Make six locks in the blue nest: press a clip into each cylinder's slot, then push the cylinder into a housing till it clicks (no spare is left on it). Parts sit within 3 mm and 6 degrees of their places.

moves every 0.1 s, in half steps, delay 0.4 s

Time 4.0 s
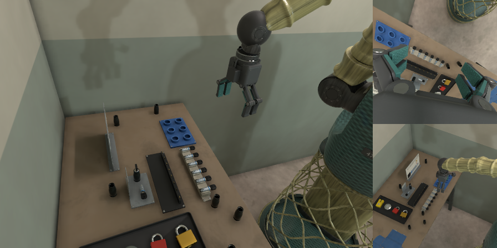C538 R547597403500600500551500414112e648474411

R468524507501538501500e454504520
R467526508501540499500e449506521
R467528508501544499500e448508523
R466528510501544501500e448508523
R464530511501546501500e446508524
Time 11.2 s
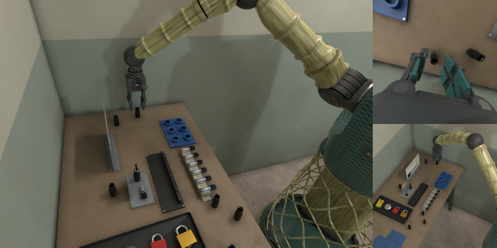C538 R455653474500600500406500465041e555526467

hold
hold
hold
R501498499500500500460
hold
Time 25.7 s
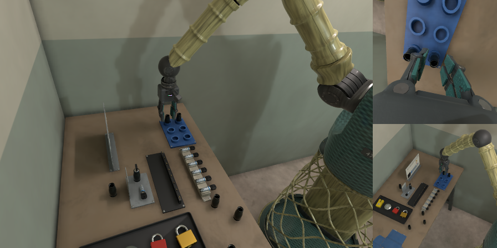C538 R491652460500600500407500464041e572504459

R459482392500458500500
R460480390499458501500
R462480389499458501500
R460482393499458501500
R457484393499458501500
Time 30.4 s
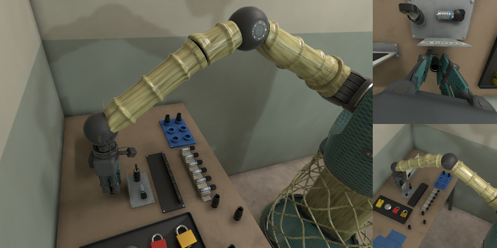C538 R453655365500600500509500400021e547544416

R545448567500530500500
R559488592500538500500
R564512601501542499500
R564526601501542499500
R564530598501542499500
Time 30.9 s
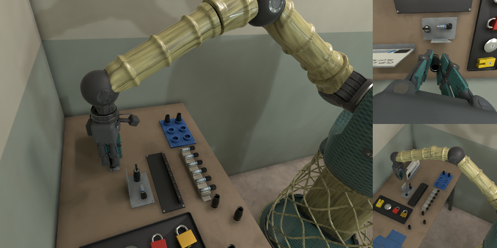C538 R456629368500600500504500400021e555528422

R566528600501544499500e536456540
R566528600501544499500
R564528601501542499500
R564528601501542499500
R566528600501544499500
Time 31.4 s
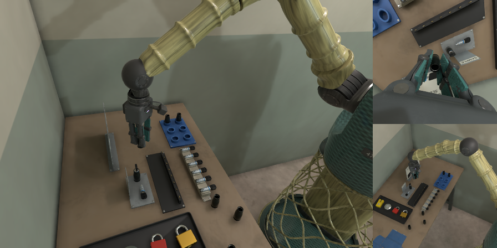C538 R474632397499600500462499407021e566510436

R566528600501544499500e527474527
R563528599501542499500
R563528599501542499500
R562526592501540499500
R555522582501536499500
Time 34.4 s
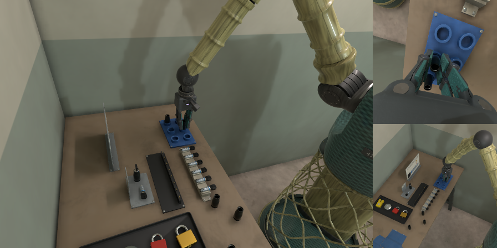C538 R510658452500600500406500465021e577499453

hold
hold
hold
hold
hold
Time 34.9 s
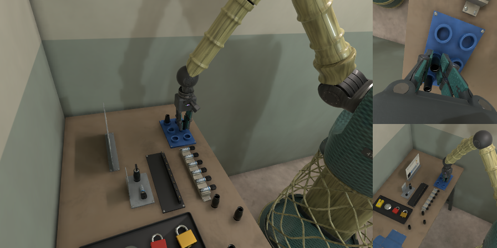C538 R510658452500600500406500465021e576500453

R500500500500500500520
hold
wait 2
R503486497
R503466494
R510454475
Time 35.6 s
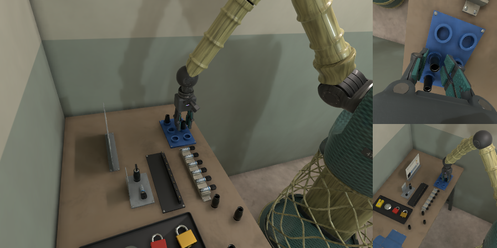C538 R510659452500600500406500465041e576500453

R520454442
R529466412
R534484397
R534496394e519490434
R535500393e519494437
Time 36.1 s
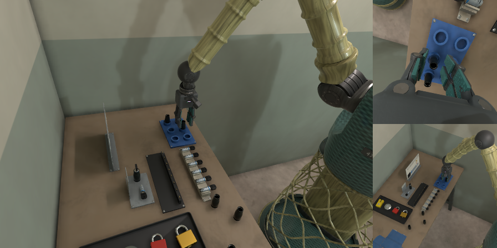C538 R511653450500600500406500465041e580496452

R535500393
R534498391
R534498391
R535500393
R535500393
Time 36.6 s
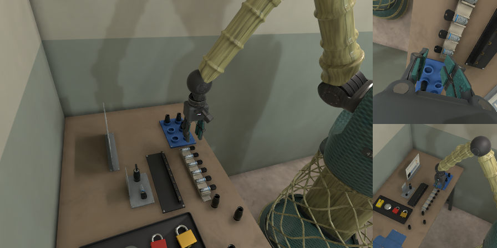C538 R519648423500600501406500465041e587492433

R535500393e526504442
R534500391
R532498393
R531498400
R529500412
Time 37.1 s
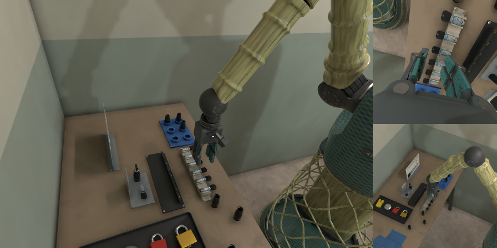C538 R529648391500600501406500465041e595492412

R522500432
R515500454
R507498475
R503498489
R500500497
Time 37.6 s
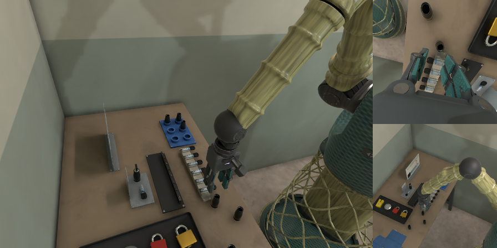C538 R538648364500600501406500465041e603494395

hold
hold
hold
R500514500
R500532500
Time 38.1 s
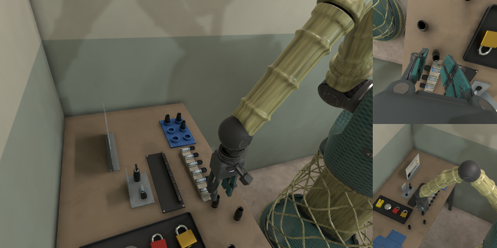C538 R539648359500600500406500465041e605495391

R500544497
R499546496e469524490
R500536497
R499524499
R500512500
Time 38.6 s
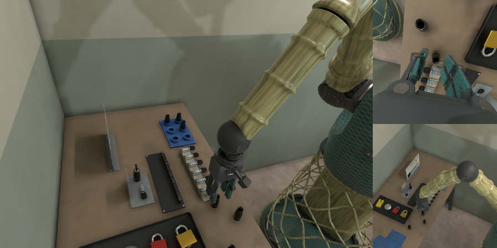C538 R539652359500600500406500465041e603497390

hold
hold
R500500500500500500460
hold
hold
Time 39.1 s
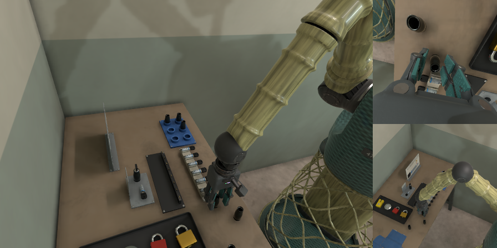C538 R539660358500600500406500465041e597502388

hold
R501494501
R501474501
R498450507
R486430532
R472426558
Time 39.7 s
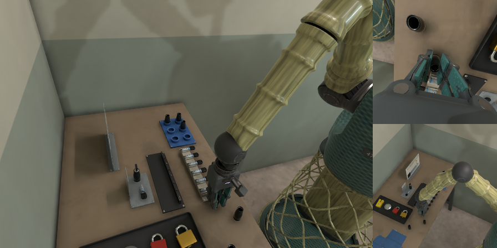C538 R538660358500600500406500465021e597502388

R460450584
R451478604500502500500
R448496609e459492574
R448500609
R449500611
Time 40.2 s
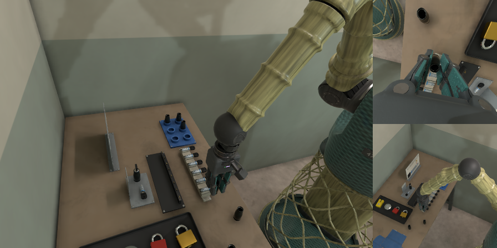C538 R535647365500600500406500465021e603494396

R448498609
R448498609
R448500609
R448500609e467508573
R448500609
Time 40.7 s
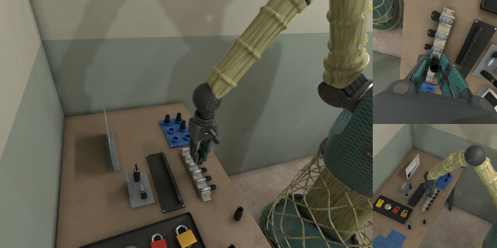C538 R522644394500600499406500466021e593492416

R448500609
R451502607
R456512591
R464526573
R479536543
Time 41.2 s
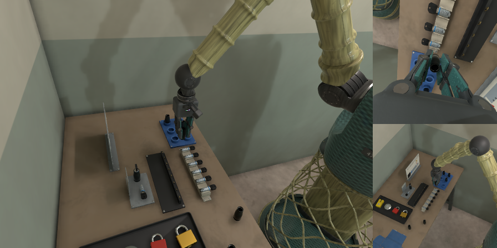C538 R507644425500600499406500466021e584494436

R492534515
R500518500
R503504497
hold
R501500499499500501500
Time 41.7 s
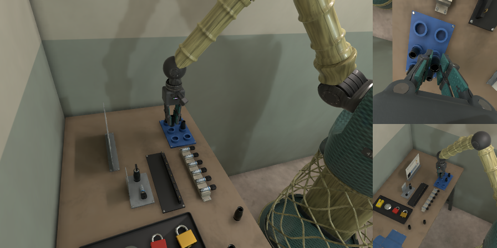C538 R497649447500600500406500466021e575500450

hold
hold
hold
hold
R499498499e500502506
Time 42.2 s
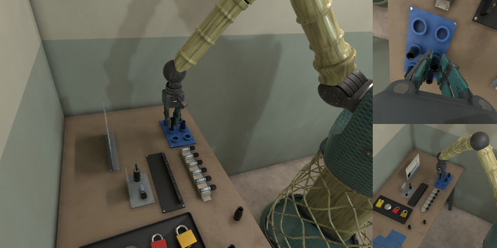C538 R497652447500600500406500466021e574501450

Re500502506
hold
R501498499
hold
hold
R501502499
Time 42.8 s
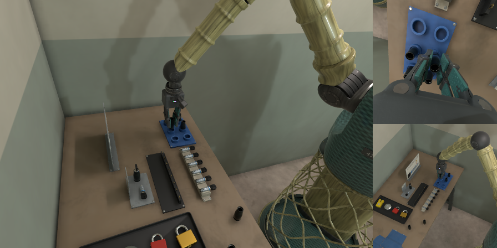C538 R497652447499600500406499466021e574501451

R500506500
R501508501
R501508501
R501508499
R501508499
R501508499
R500508500
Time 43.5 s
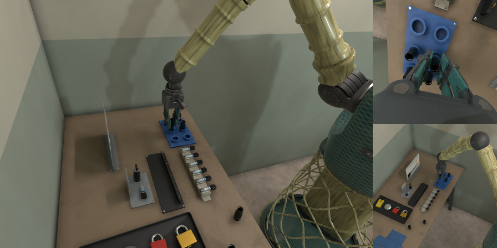C538 R497653447499600500406499466021e573502451

R500508500
R501508499
R501510499
R501510499
R500510500
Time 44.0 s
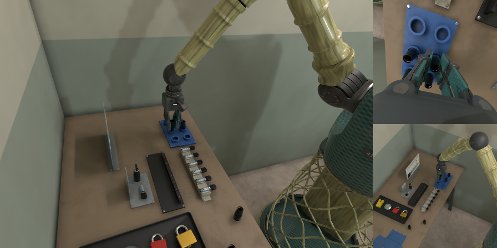C538 R497656447499600500406499466021e572503450

R501508499
R501498499
hold
hold
hold
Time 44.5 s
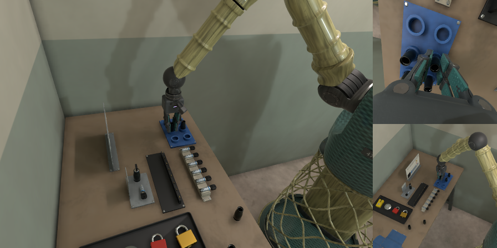C538 R497659447499600500406499466021e570505450

hold
hold
R500500500500500500519
hold
hold
hold
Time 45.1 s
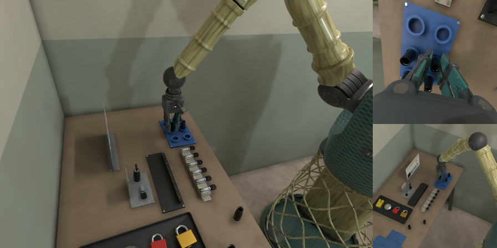C538 R497658447499600500406499466021e570505450

R501496499
R503478497
R508458490
R525450462500496500500
R543456431500494500500
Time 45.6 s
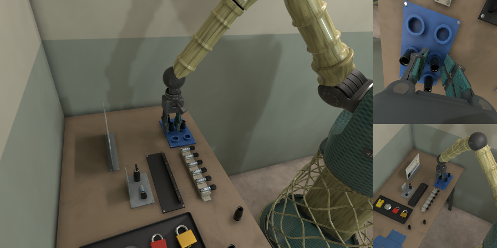C538 R497659447499600500406499466040e570505450

R554474411501494499500
R559490404501492499500e533478441
R562500401500492500500e530482443
R562500401500492500500e531484442
R563500400500492500500
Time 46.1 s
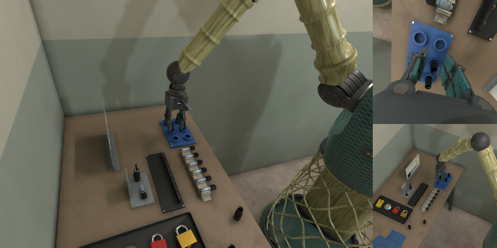C538 R502649439499600499407499464040e578498445

R562500398499492499500
R560500400499492499500
R562500401499492499500
R562498401499492499500
R562498401499492499500e535496447
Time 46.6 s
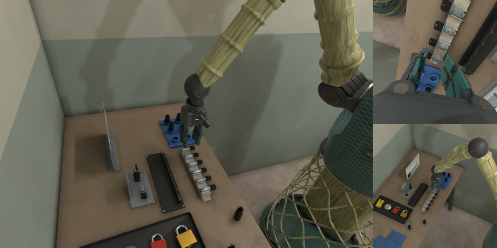C538 R518648412499600500410499457040e587493428

R560500400500492500500e537498448
R560500400500492500500e538500447
R560498400499492499500
R559498401499492499500
R554500411499494499500
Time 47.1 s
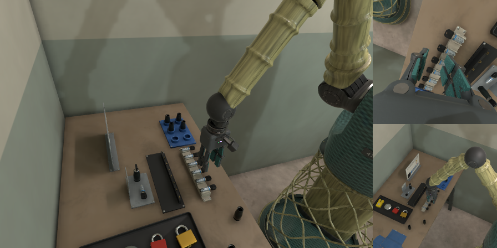C538 R535648385500600500413500450040e598491410

R546500423499494499500
R534498442
R522498461497498500500
R509498481497498500500
hold
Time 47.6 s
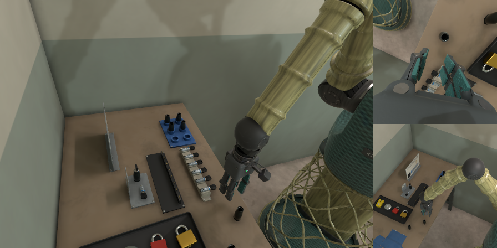C538 R551649358500600501417500444040e609492394

R499500501500500500500
hold
R500502500
R500512497
R500528497
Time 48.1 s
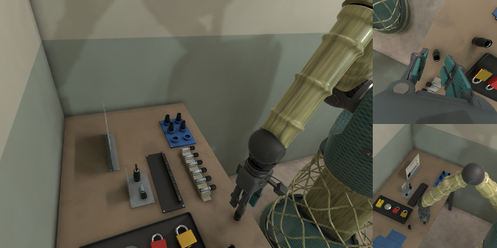C538 R556648349500600500419500442040e613492389

R499542496
R499546496
R499538496
R501528499
R501514499
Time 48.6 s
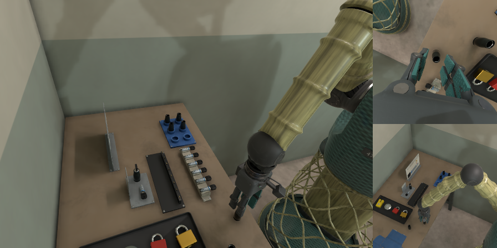C538 R556651348500600500419500442040e611494387

hold
hold
hold
hold
hold
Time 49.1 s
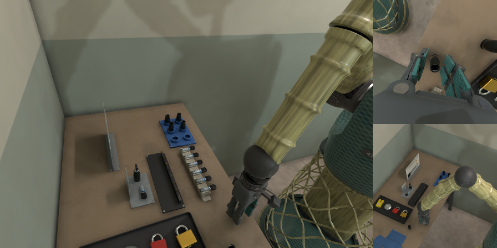C538 R556660347500600500418500442040e607499383

R500500503
hold
hold
hold
R501500499500500500460
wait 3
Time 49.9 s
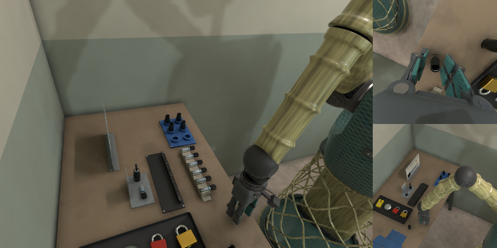C538 R556660348500600500418500442040e606499383

hold
hold
R499488501
R498466504
R493452525500502500500e512470537
R483454561500506500500
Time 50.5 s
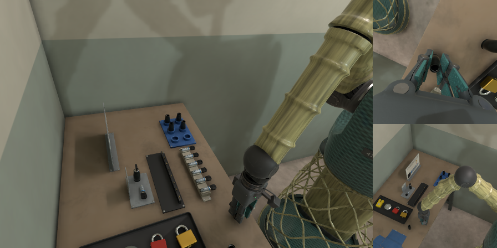C538 R556661348500600500418500442021e606499383

R473468589500508500500
R468484605500508500500
R467494610500508500500
R467496613501510499500
R467498613503510500500
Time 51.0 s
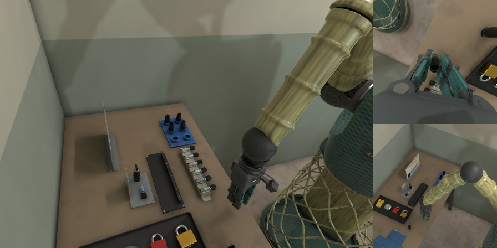C538 R553651357500600500417500444021e609493391

R466498612501508501500e472492568
R466498612501508501500e472492574
R465498613501510501500
R460498611503510500500
R455496608503508500500
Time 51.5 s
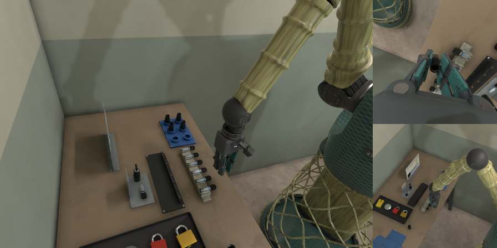C538 R544650387500600500413500452021e602489409

R444496602501508501500
R431498594501510501500
R425498584501508501500
R428498570501506501500e465520545
R443504554501506501500e469520534
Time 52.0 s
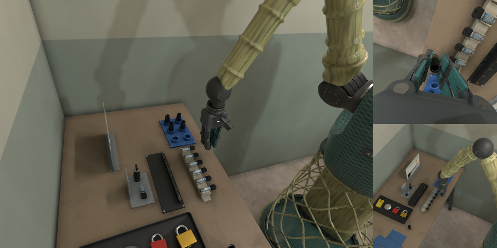C538 R533649418500600500409500459021e594488429

R464514532
R484516512
R494508503
hold
hold
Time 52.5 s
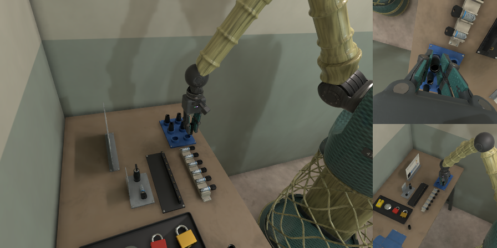C538 R517650436500600499406500465021e585492443

R501500499
hold
hold
R500500500
R499506499
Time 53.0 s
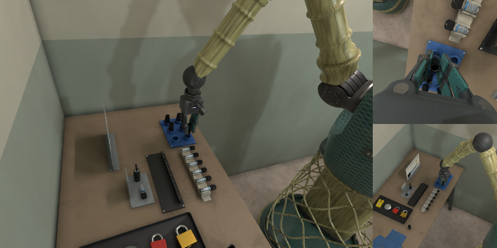C538 R515652438499600500406499465021e583494444

R500510497
R501508499
R501506499
R500508500
R500508500
R500508500
